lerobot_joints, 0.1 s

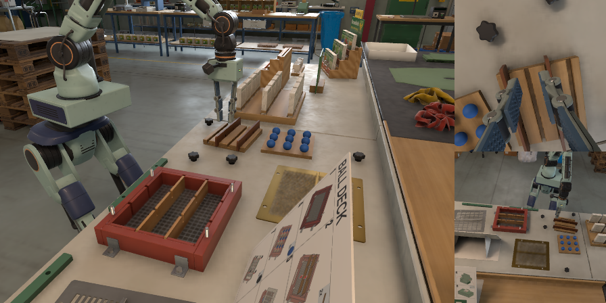R joints -27 33 -9 95 6 52 98, 520 178 127, 0 -1 -100, -99 -14 0, 27. Torso joints 338. Base. Camera 1030 -649 500, -46 76 -46, 85 52 0
{"j1.pos": -26.5, "j2.pos": 33.3, "j3.pos": -8.6, "j4.pos": 95.0, "j5.pos": 5.5, "j6.pos": 52.1, "j7.pos": 97.6, "grip.pos": 19, "t1.pos": 338.2, "forward.pos": 0.0, "left.pos": 0.0, "turn_left.pos": 0.0}

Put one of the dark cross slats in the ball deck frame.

{"j1.pos": -32.9, "j2.pos": 34.0, "j3.pos": -8.2, "j4.pos": 93.5, "j5.pos": 5.6, "j6.pos": 53.2, "j7.pos": 105.0, "grip.pos": 20, "t1.pos": 338.2, "forward.pos": 0.0, "left.pos": 0.0, "turn_left.pos": 0.0}
